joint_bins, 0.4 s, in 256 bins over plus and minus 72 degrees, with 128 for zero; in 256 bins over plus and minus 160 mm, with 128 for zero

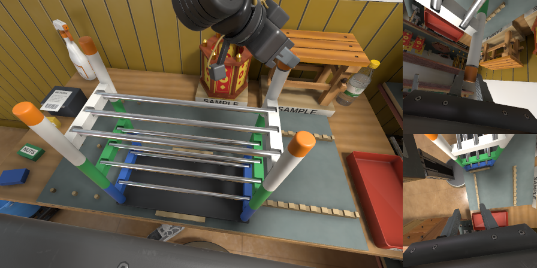R joints 155 44 -122 121 -77 56 -112, 362 -295 521, -13 14 -98, 99 8 -12, 44. L joints 119 16 -96 116 -38 -11 133, 491 -104 496, 36 -73 -58, 90 44 0, 27. Torso joints 852. Base. Head 9 54. Camera 122 10 717, 58 9 -81, 15 -99 0

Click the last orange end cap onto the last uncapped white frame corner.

128 128 127 127 127 128 126 103 127 127 125 128 130 127 127 0 127 128 128 128 128 128
